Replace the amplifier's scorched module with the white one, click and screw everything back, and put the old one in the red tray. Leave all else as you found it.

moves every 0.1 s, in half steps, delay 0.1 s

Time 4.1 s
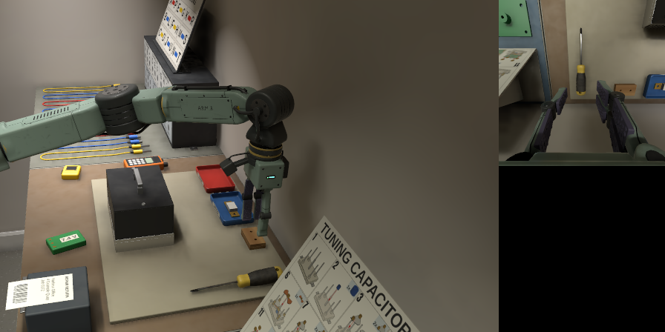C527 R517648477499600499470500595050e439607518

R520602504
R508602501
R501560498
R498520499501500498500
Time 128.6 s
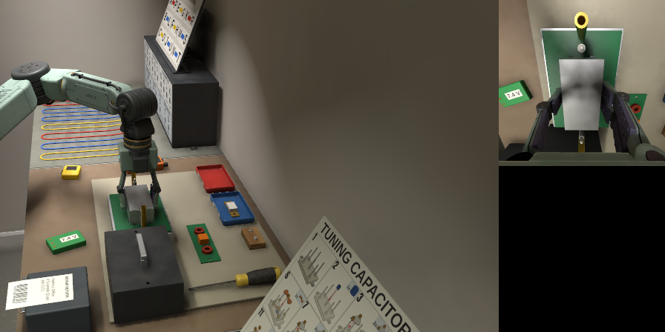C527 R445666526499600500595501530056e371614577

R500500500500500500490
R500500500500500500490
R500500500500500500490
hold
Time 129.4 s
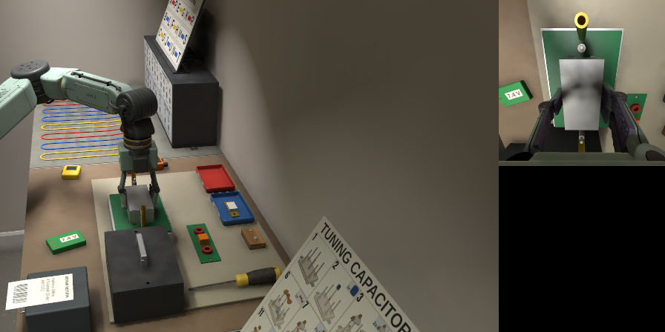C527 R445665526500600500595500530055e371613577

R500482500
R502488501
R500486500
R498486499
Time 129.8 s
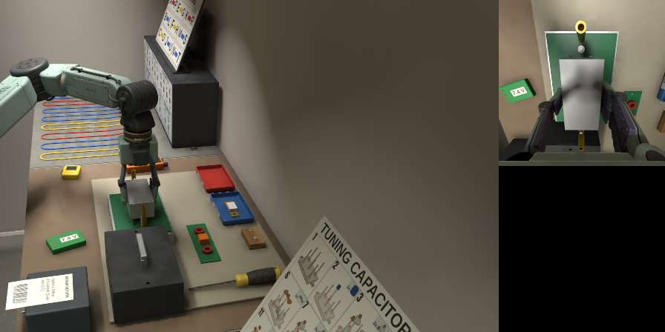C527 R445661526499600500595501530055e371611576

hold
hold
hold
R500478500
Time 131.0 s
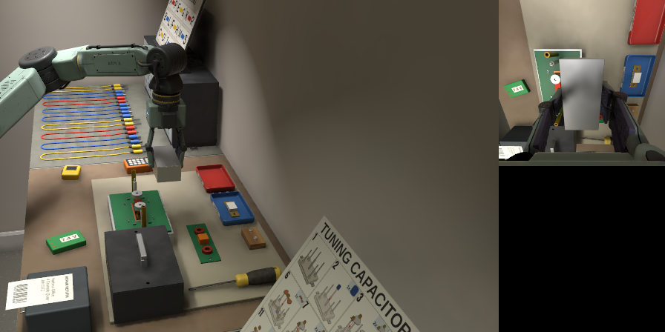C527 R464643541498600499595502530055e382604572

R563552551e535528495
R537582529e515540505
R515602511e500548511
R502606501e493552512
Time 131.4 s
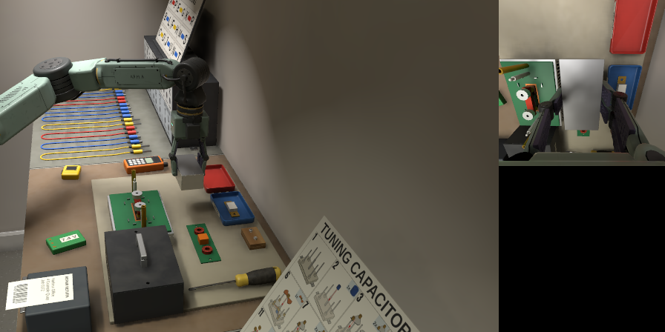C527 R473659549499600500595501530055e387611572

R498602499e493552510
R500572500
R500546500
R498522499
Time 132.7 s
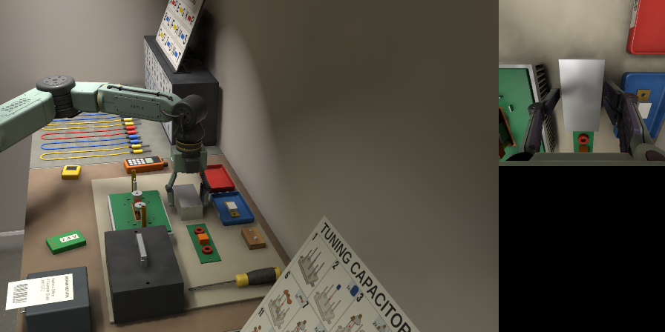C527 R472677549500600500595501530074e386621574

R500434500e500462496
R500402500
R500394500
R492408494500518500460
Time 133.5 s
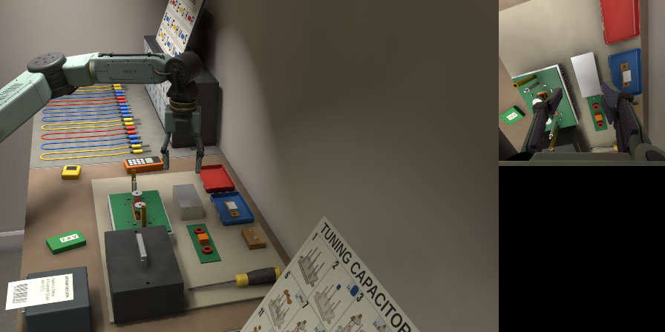C527 R466649545500600500599500487058e381605573

R451502477499600502500e464494508
R450500474497602501500e464496508
R450498474498598499500e466500507
R450502474500600500500e463494506
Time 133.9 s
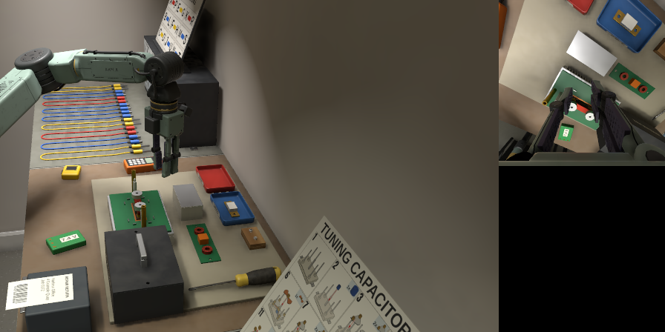C527 R455649539500600500563500422031e373605575

R450502474500602500500e469504506
R456516476499592502500e477532512
R464546482499576502500e484546513
R475552487499552502500
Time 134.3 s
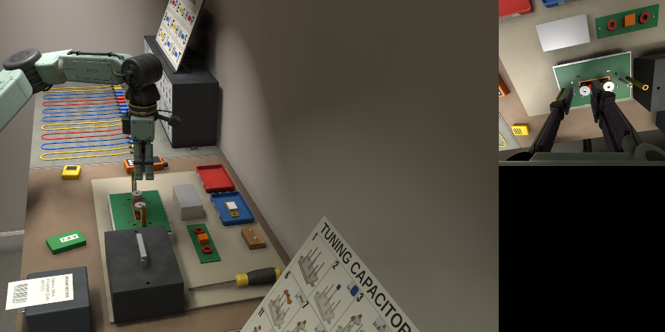C527 R445652534500600500496500400031e367610577

R490526493
hold
R500498500500500500500
hold
hold
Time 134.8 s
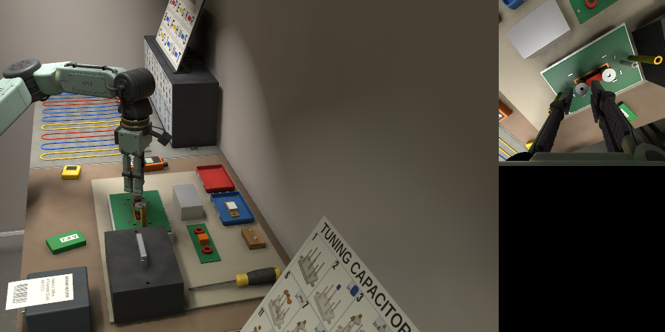C527 R443657533500600500480500402031e366613577

R502514501500512500500
R502526501500522500500
R500532500500518500500
R498528499500506500481
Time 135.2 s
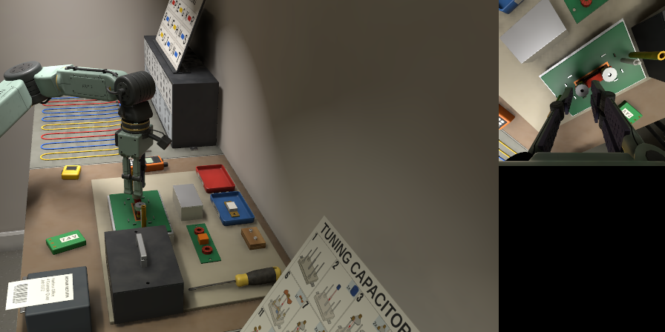C527 R443660533500600500471500404031e367617578

R498518499
hold
hold
hold
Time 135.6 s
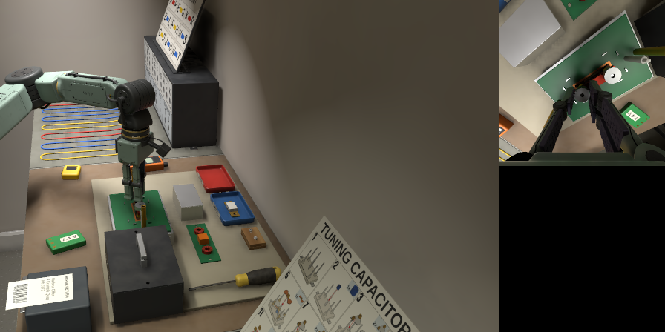C527 R443664533500600500470500405023e366618578

hold
R500500500500496500500
R500500500500466500500e496484498
R500500500500432500500
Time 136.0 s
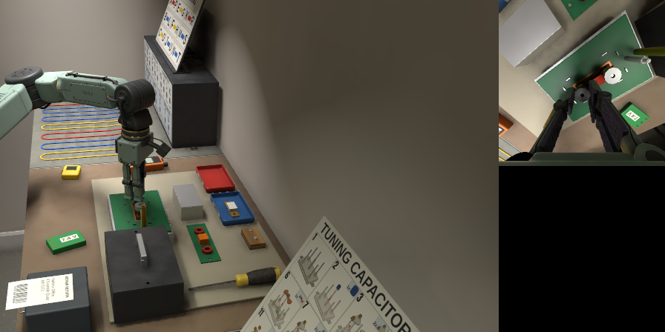C527 R443664533500600500474500403023e366617578

R500500500500420500500e494478498
R500500500500414500500
R500500500500404500500e493474497
R500500500500394500500
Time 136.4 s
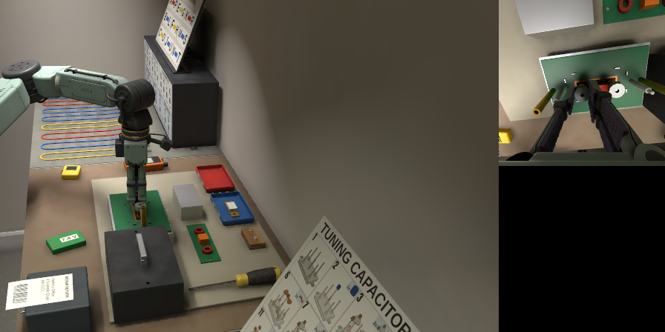C527 R443664533500600500534500406023e365612577

R500500500500388500500e492466494
R501500498500388500500
R501500498500390500500e495464491
R501500498500390500500
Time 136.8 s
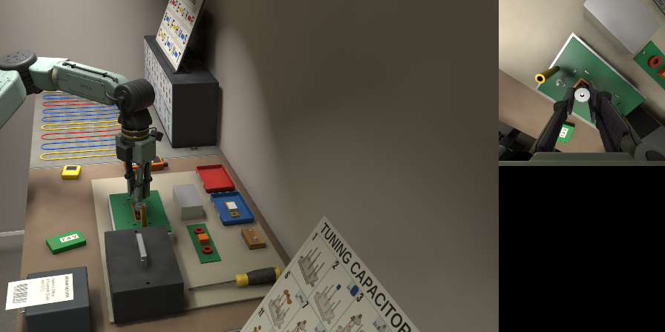C527 R442664533500600500592500462023e363605576

R500500500500388500500e494462489
R500500500500388500500
R500500500502386501500e502490496
R501500498501388503500
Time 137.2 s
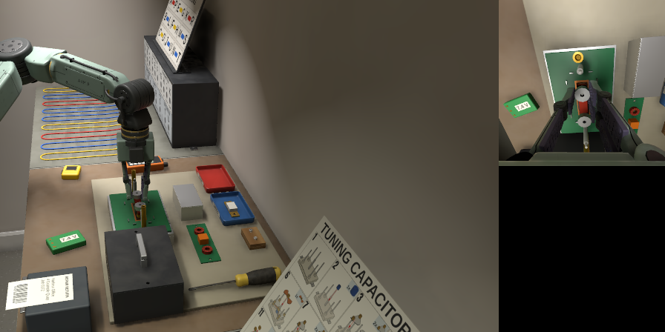C527 R442663533500600499594500533023e362599574

R501500498500388500500e504506502
R500500500500388500500
R502500501500388500500e502504501
R500500500500390500500e502504501
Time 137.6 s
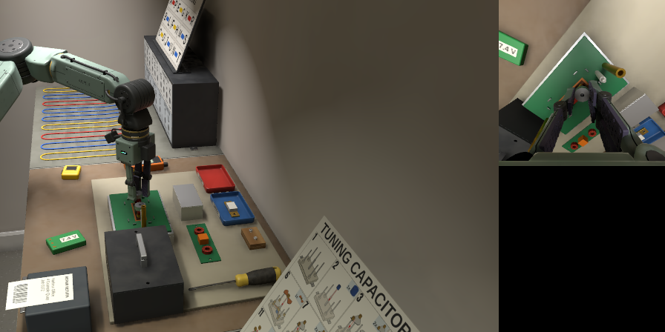C527 R443663533500600500528500596023e363599574

R500500500500390500500
R500500500500390500500e502504501
R500500500500388500500
R500500500500390500500e502506501
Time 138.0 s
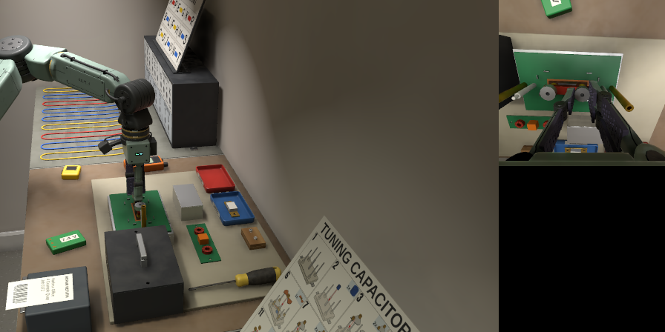C527 R443663533500600500447500585023e362599574

R500500500500390500500
R500500500500390500500e503502499
R500500500500390500500e504508502
R500500500499390502500
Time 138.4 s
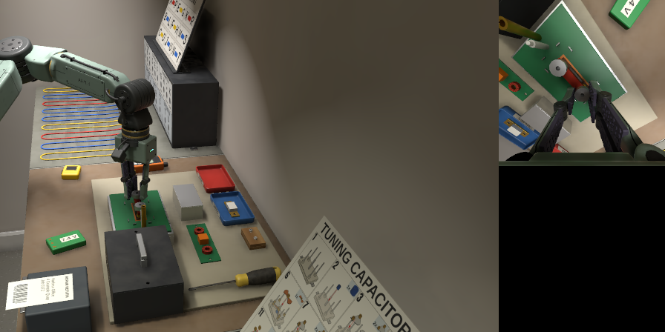C527 R443663533500600500402500518023e362600575

R500500500499390502500
R500500500502398501500e500488496
R500500500502434501500
hold
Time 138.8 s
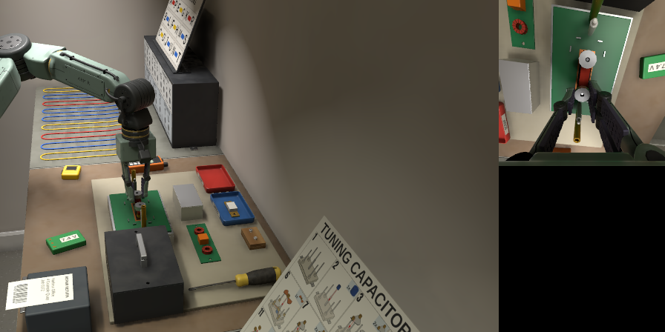C527 R443663533500600500417500444023e362597574

Re503508503
hold
hold
R500500500500500500510
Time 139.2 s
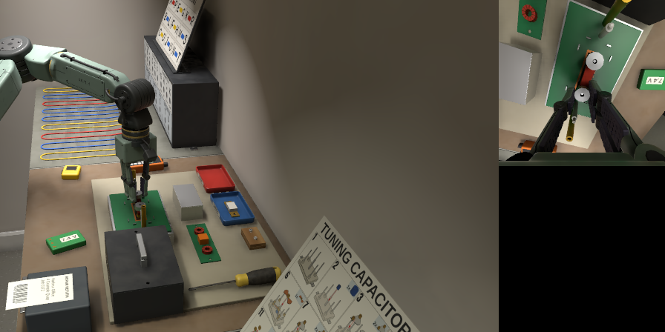C527 R443663533500600500419500441023e362598574

R500500500500500500508
hold
hold
R500500500499508502500
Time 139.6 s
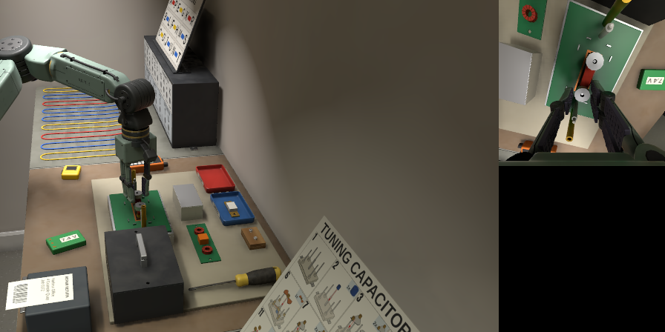C527 R443663533500600500419500441031e362598574

R500500500500548500500
R501500498500592500500e507532509
R500500500500612500500
R500500500498614499500e505536509
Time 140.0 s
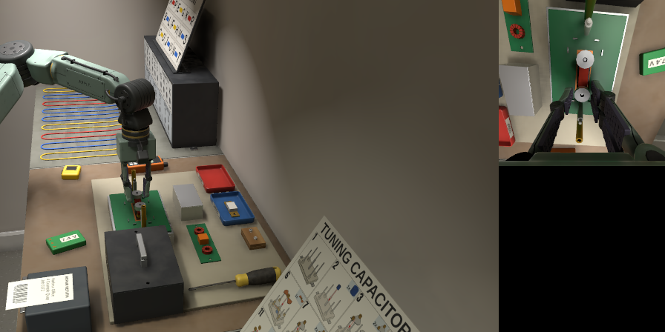C527 R443663533500600500401500484031e364605576

R500500500498614499500
R500500500500616500500e508532506
R501502498500616500500
R501502498500616500500e509528504
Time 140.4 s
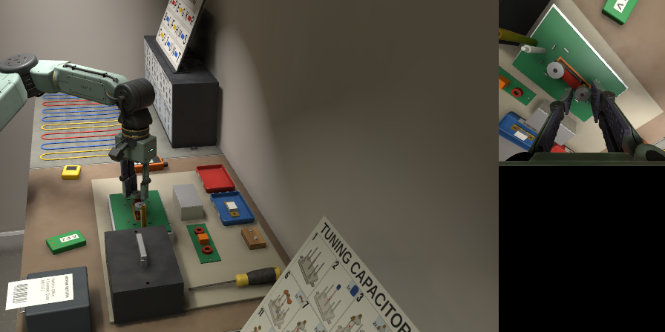C527 R443663533500600499423500564031e365612577

R500500500500616500500
R500498500500614500500
R500500500500616500500e499504502
R500502500500616500500e496488500
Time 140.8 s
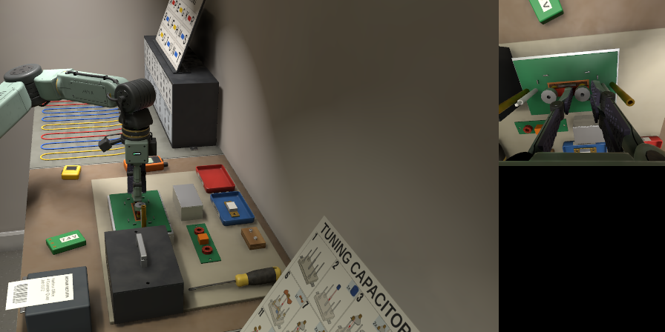C527 R443663532499600499500501600031e366617578

R497500501500614500500e500502500
R498500499500616500500e497500501
R500500500500616500500e496490500
R499500502500614500500e500502500
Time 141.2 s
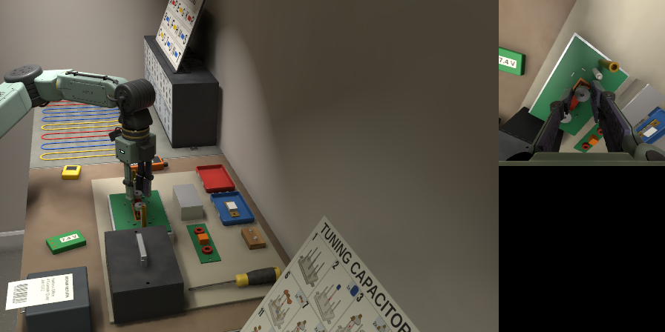C527 R443663533499600500577501564031e366616578

R499500502498614499500e502514501
R500500500498616499500e498494499
R500500500500616500500e497496501
R500500500501618498500e502512501
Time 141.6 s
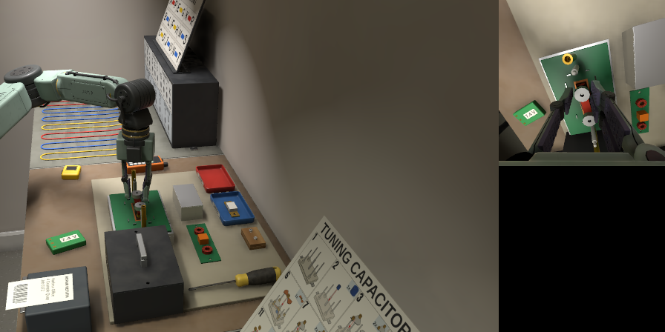C527 R443663533499600499599501483031e366616578

R502500501500616500500e497496501
R500500500500612500500e498490499
R500500500500616500500e502506501
R500500500498616499500e500504500
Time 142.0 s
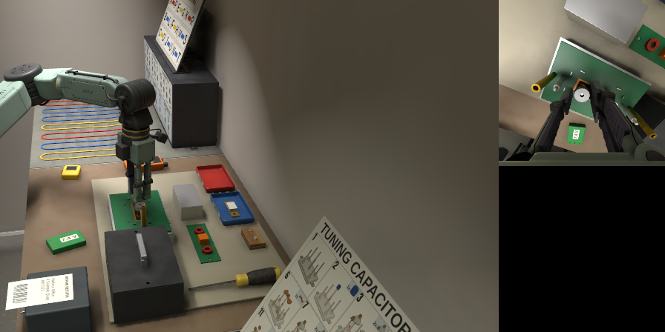C527 R443663533500600500551500414031e366617578

R502500501500614500500e498490499
R500500500500606500485
R500500500500568500500e502508501
R502500501500524500500
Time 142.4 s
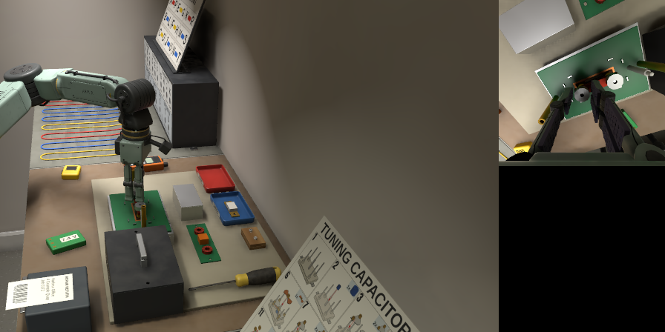C527 R443663533499600500474500404029e366617578

R500500500
hold
hold
hold
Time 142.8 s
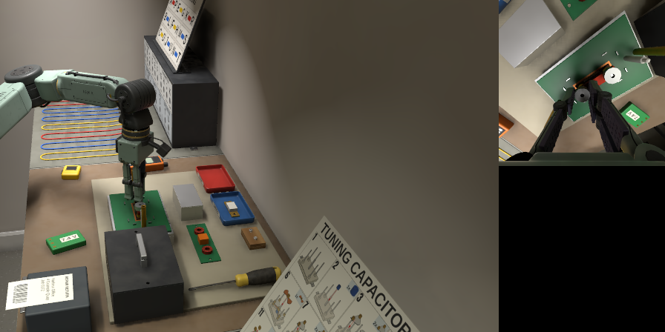C527 R443663533499600500469500405023e366617578

R500500500500500500490
R500500500500492500500
R500500500500452500500
R498500499500408500500e492478499
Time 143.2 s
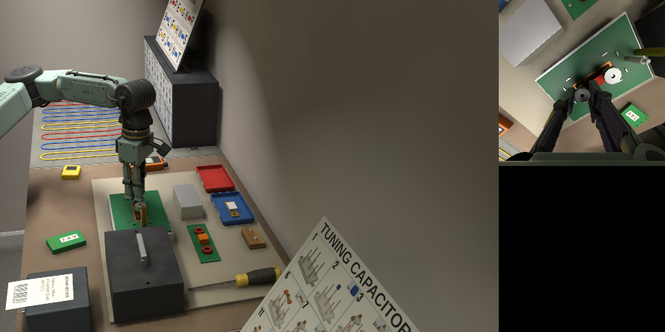C527 R443663533499600500477500403023e366616578

R498500499500390500500
R498500499500386500500e489464495
R498500499500384500500
R501500498500384500500e495462491
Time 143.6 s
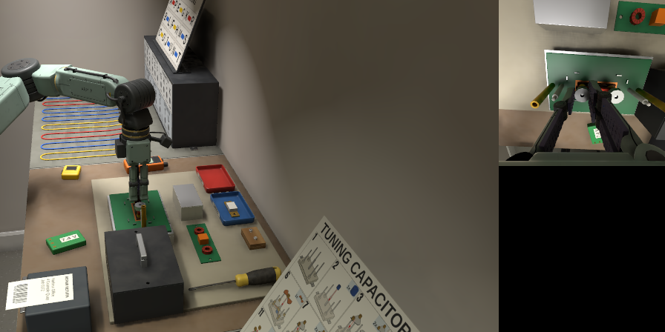C527 R443663533500600500556500417023e364610577

R501500498500386500500
R501500498500386500500e496462489
R501500498500384500500
R501500498502384501500e497458488
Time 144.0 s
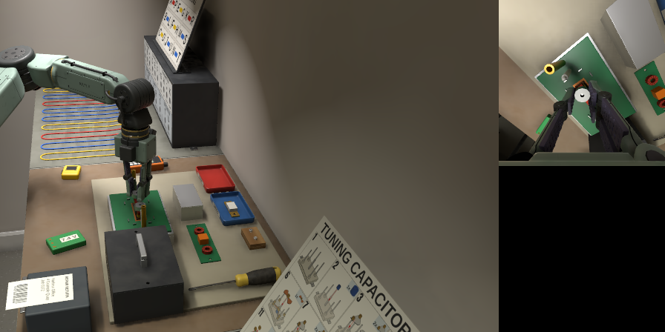C527 R442663533500600500599500489023e362602575

R501500498501386503500e501488498
R501500498499386502500
R503500499500384500500e502502501
R503500499500386500500e503500499
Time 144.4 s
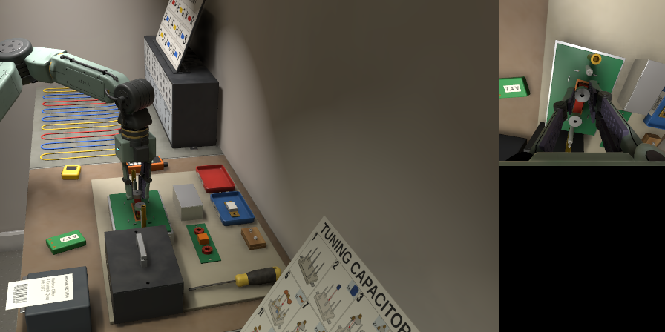C527 R442663533500600500573500568023e362599574

R503500499500384500500e502502501
R503500499500386500500e502502501
R502500501500386500500
R502500501500384500500e502504501
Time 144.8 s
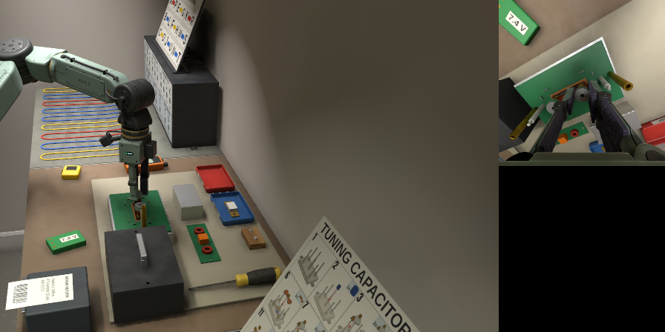C527 R443663533500600500494500600023e362598574

R502500501500386500500
R502500501500384500500e502504501
R502500501500384500500
R502500501500384500500e502504501
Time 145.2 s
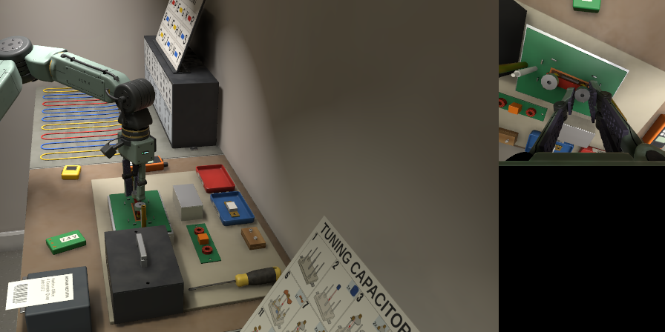C527 R443663533500600499420500560023e362599574

R500500500502384501500e504506502
R500500500502386501500
R500500500500386500500e501496498
R499500502499392502500
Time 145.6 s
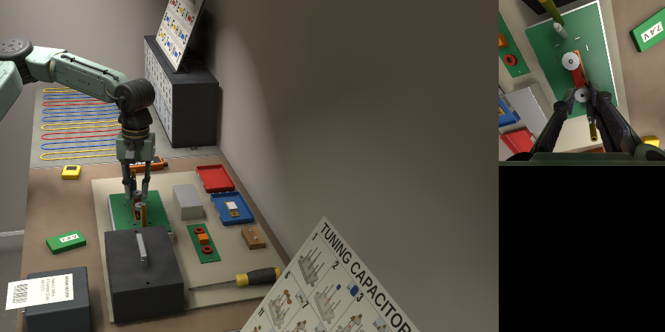C527 R443663533500600500401500489023e362599574

R500500500499432502500
R500500500500474500500
hold
hold
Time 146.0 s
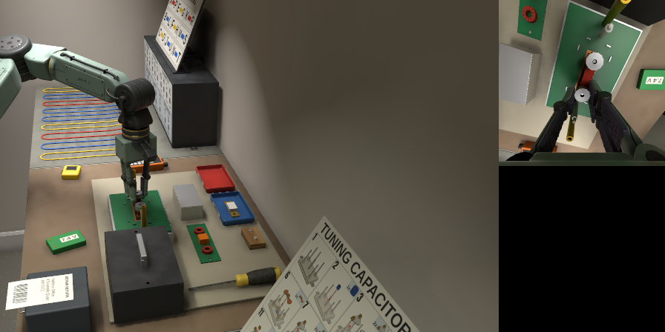C527 R443663533500600500419500441023e362597574

R500500500500502500510
R500500500500502500508
hold
hold
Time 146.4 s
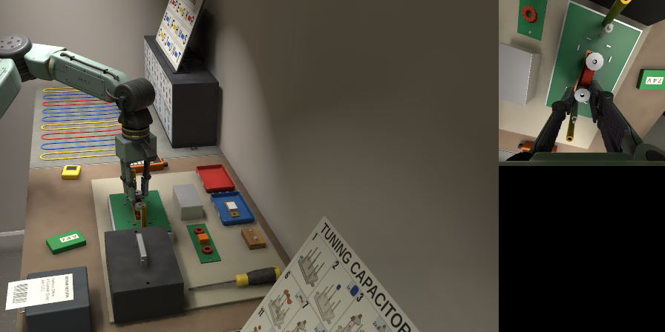C527 R443663533500600499419500441031e362598574

R500500500500508500500
R500500500500548500500
R500500500500590500500
R500500500500610500500e509540510
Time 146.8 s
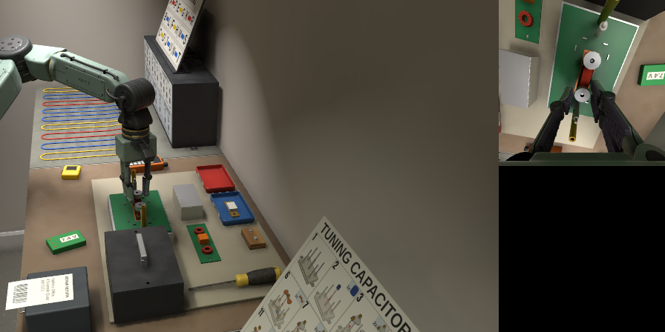C527 R443663533500600500411500454031e362599574

R500500500500616500500
R500500500500614500500e508534508
R500502500500614500500
R501500498500614500500e508530506
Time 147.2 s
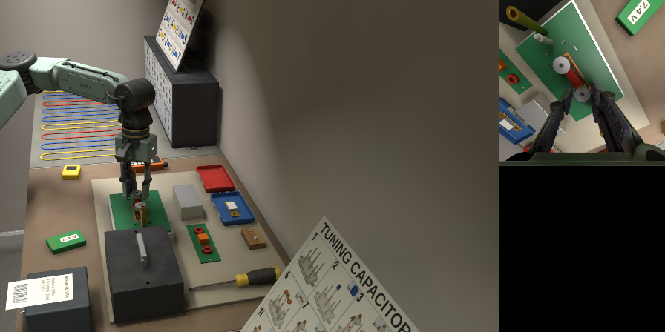C527 R443663533500600500411500546031e364610577

R499500497500618500500
R498500499500616500500e507528503
R500500500500614500500
R500500500500614500500e499504502
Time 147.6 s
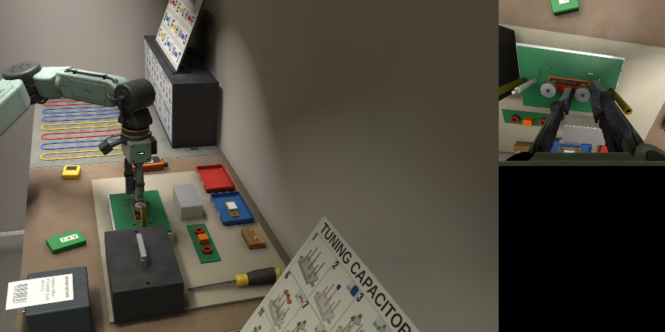C527 R443663533500600500478500598031e366617578

R500500500500616500500e498490499
R499500502500616500500e500502500
R500500500500618500500e500500500
R500500500500614500500e498490499
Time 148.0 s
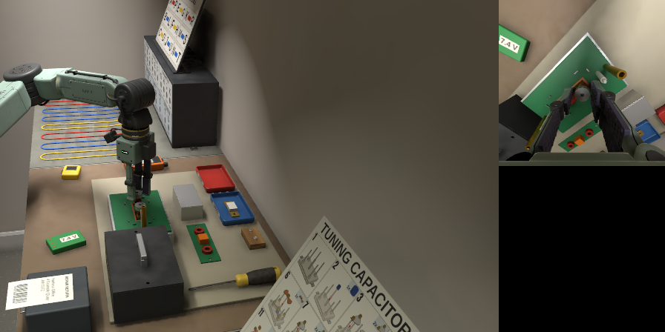C527 R443663533500600499561501579031e366616578

R498500499500614500500
R500500500500616500500e499506502
R501502503500616500500e496486498
R499500502500616500500
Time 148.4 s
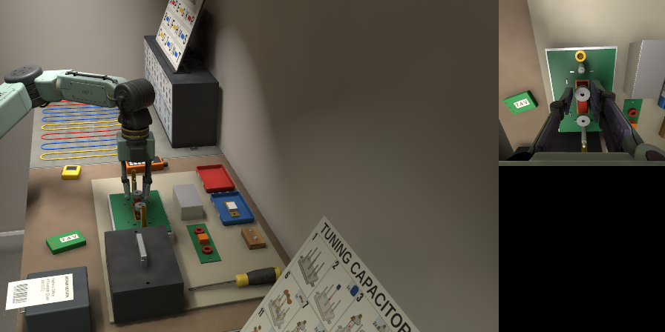C527 R443663533500600500600500504031e366615578

R500500500498614499500e501518503
R500500500498614499500e496490498
R500500500500614500500e498490499
R500500500500614500500e504512502
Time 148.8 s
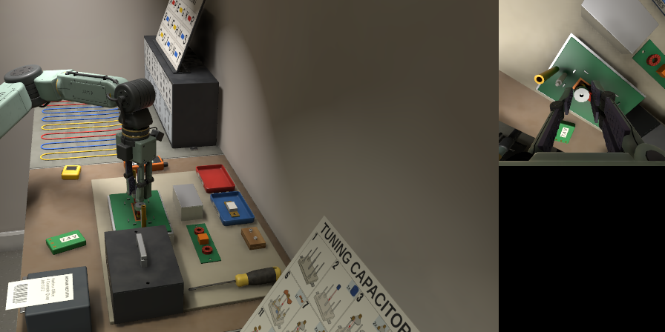C527 R443663533500600500568500426031e366616578

R502500501500614500500e500496500
R502500501500614500500e498490499
R500500500500606500484
R500500500498566499500e502512501
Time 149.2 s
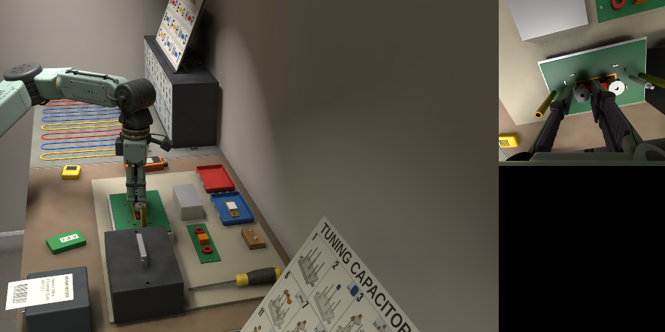C527 R443663533499600500489500401031e366617578

hold
hold
hold
hold
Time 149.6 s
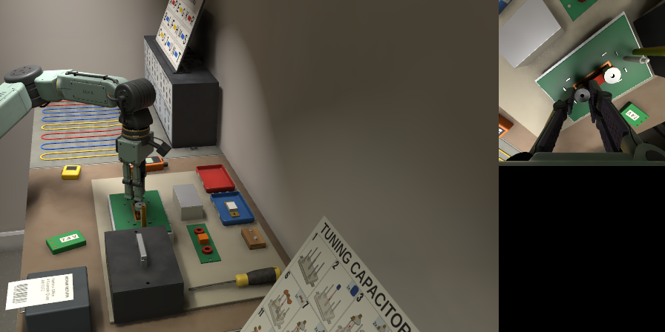C527 R443663533500600499470499405023e366617578

hold
hold
R500500500500492500500
R498500499500452500500
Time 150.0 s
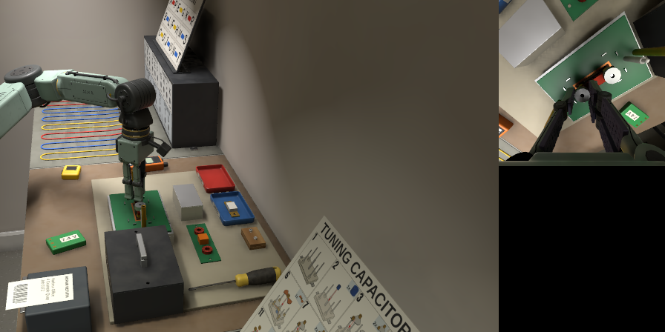C527 R443663533500600499470499405023e366617578

R498500499500408500500e495476496
R498500499502388501500
R498500499502386501500e493466495
R498500499502384501500
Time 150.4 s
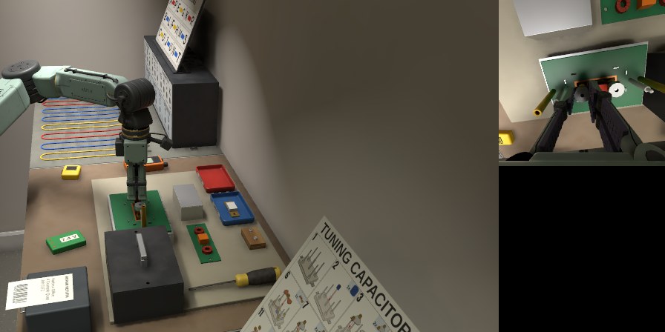C527 R443663533500600500537500407023e364612577

R499500497502386501500e493466495
R499500497499386502500e496456489
R501500498499386502500
R501500498502386501500e496460489
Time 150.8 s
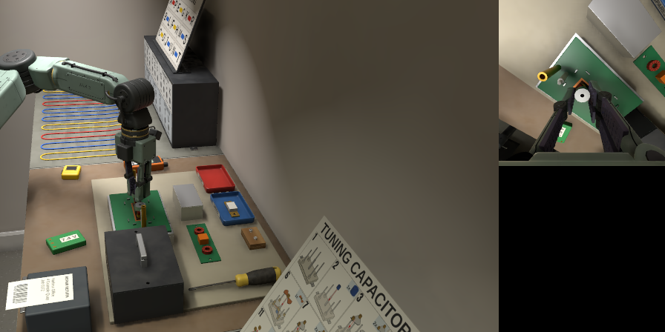C527 R442663533500600499595500468023e363604576

R501500498502388501500
R501500498499384502500e502488496
R501500498499384502500
R501500498500382500500e504504500
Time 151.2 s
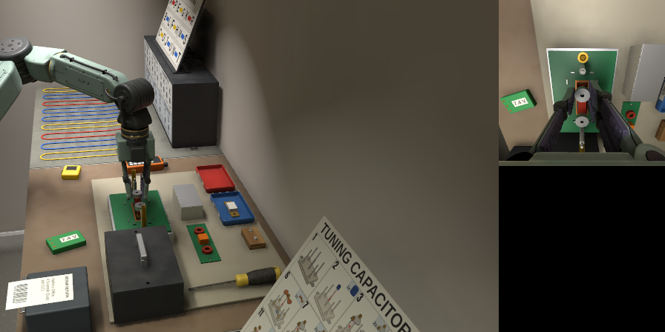C527 R442663533500600500586500551023e362599574

R503500499500386500500
R503500499500386500500e503500499
R503500499500386500500e502502501
R503500499500386500500
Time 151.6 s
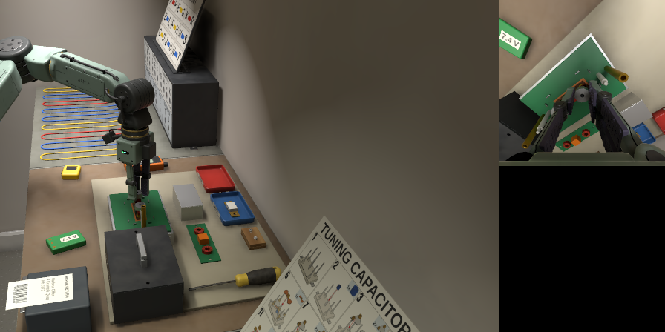C527 R442663533500600500517500599023e362599574

R502500501500384500500e502504501
R502500501500382500500
R502500501500382500500e504508502
R502500501500386500500
